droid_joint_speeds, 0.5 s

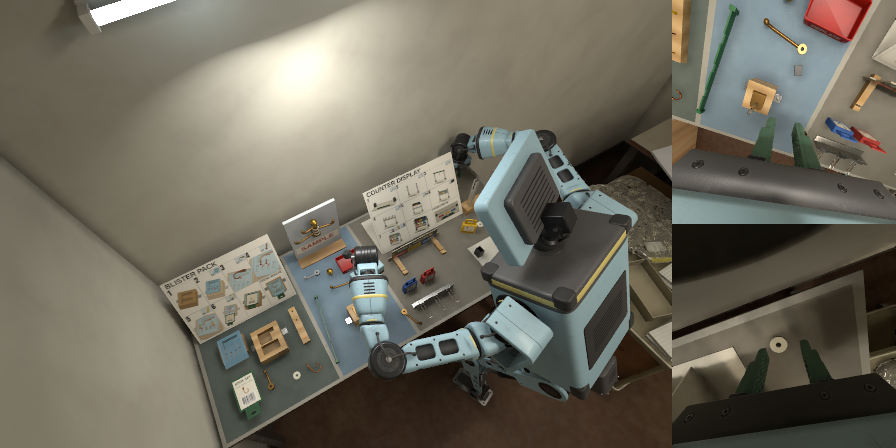R joints 125 40 -121 65 -73 69 -137, 618 -374 38, -1 0 -100, -39 -92 0, 44. L joints 124 64 -86 106 94 -98 34, 484 359 192, 1 1 -100, -14 -99 -1, 24. Torso joints 385. Base. Camera 78 730 1394, 47 -33 -82, -69 -71 -11

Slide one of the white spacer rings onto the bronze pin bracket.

[-0.09, -0.05, -0.04, -0.06, 0.01, -0.13, 0.00, 0.60, 0.00, 0.00, 0.00, 0.00, 0.00, 0.00, 0.00, 0.78, 0.000, 0.000, 0.000, 0.000]
